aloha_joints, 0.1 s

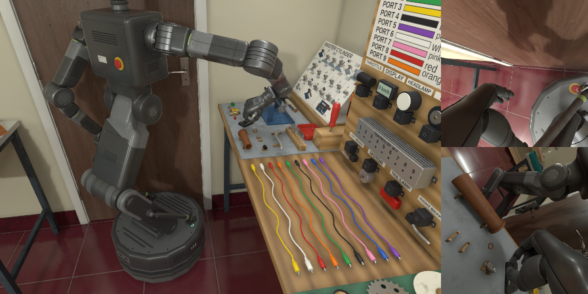R joints 69 80 -104 88 134 -69 -155, 300 -400 875, 29 29 -91, -69 72 1, 0, tips 15 36 123, 16 56 124, 6 44 73, -10 40 65, -21 39 59. L joints -44 6 1 77 4 -39 89, -70 258 531, -11 -55 -83, 5 -84 54, 96, tips 15 12 123, 21 -106 124, 4 -106 125, -13 -107 122, -28 -104 102. Torso joints 383. Base. Camera -747 -974 1484, 69 49 -54, 58 -82 0
[-0.772, 0.113, 0.025, 1.337, 0.061, -0.686, 1.557, 1.00, 0.015, 0.012, 0.123, 0.021, -0.106, 0.124, 0.004, -0.106, 0.125, -0.013, -0.107, 0.122, -0.028, -0.104, 0.102, 1.203, 1.393, -1.812, 1.535, 2.337, -1.212, -2.712, 0.00, 0.015, 0.036, 0.123, 0.016, 0.056, 0.124, 0.006, 0.044, 0.073, -0.010, 0.040, 0.065, -0.021, 0.039, 0.059, 0.383, 0.000, 0.000, 0.000]

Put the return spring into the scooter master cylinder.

[-0.772, 0.113, 0.025, 1.337, 0.060, -0.686, 1.557, 1.00, 0.015, 0.012, 0.123, 0.021, -0.106, 0.124, 0.004, -0.106, 0.125, -0.013, -0.107, 0.122, -0.028, -0.104, 0.102, 1.203, 1.393, -1.812, 1.534, 2.333, -1.214, -2.710, 0.08, 0.015, 0.031, 0.125, 0.015, 0.063, 0.126, 0.006, 0.044, 0.074, -0.010, 0.040, 0.066, -0.021, 0.039, 0.060, 0.383, 0.000, 0.000, 0.000]
